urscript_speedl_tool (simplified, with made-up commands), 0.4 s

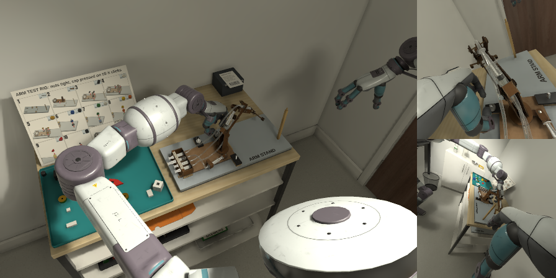R 606 793 903, -1 100 0, -100 -1 -1, 119, tips 21 -14 152, 30 130 154, 6 130 155. L 67 945 903, 7 100 -2, -67 3 -74, 15, tips 24 -33 133, 26 -83 136, 9 -54 93. Base. Camera 1015, 3 75 67, 100 -4 0

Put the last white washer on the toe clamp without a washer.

right: speedl(in_tool([0.000, 0.000, 0.000, 0.00, 0.00, 0.00]), a=5)
right: rq_move(0)
right: set_thumb([0.000, 0.000, 0.000])
right: set_index([0.000, 0.000, 0.000])
right: set_middle([0.000, 0.000, 0.000])
left: speedl(in_tool([-0.113, 0.140, -0.029, -0.04, -0.04, 0.26]), a=5)
left: rq_move(218)
left: set_thumb([0.000, 0.000, 0.000])
left: set_index([0.000, 0.000, 0.000])
left: set_middle([0.000, 0.000, 0.000])
set_base([0.000, 0.000, 0.000])
